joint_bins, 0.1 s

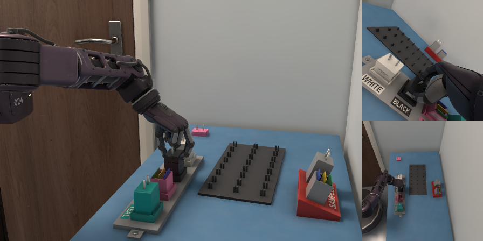R joints 105 46 -111 115 56 -70 88, 526 -147 67, 1 1 -100, 99 -16 1, 27, tips 13 19 104, 20 59 105, 5 59 105, -8 35 47, -19 35 42. Torso joints 501. Base. Camera 624 -983 400, -9 95 -29, 100 9 -2

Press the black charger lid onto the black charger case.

126 128 128 127 126 129 129 37 130 136 122 127 123 126 128 124 125 127 129 128 128 128 129 128 128 128 128
